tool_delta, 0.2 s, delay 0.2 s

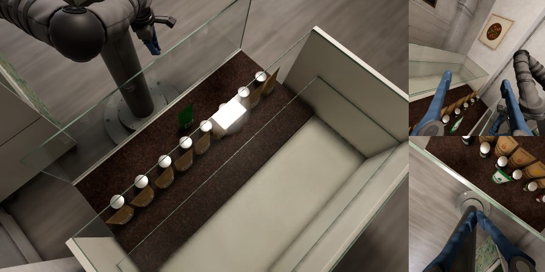R -162 856 649, 10 100 0, -3 0 -100, 0. L 100 585 675, -19 7 -98, -92 -36 15, 124. Camera 1204, 2 94 34, 100 -2 0

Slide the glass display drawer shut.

R511511502500500500500 L500500500
